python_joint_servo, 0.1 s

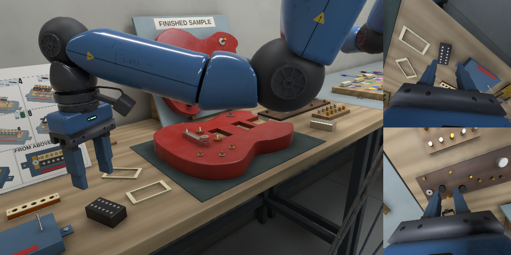R joints 39 20 82 1 -102 -21, 454 -513 97, 0 1 -100, 30 95 1, 32. L joints 33 13 93 0 -106 -19, 446 450 103, 0 0 -100, -24 97 0, 48. Torso joints 805. Base. Camera 13 624 340, 67 -66 -35, -71 -70 -5
right.servo_j([0.677, 0.355, 1.423, 0.011, -1.783, -0.373])
right.gripper.move(0.032)
left.servo_j([0.571, 0.232, 1.619, 0.001, -1.853, -0.325])
left.gripper.move(0.048)
torso.move(0.805)
base.move(0.000, 0.000, 0.000)

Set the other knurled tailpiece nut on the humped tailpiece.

right.servo_j([0.748, 0.436, 1.266, 0.005, -1.701, -0.454])
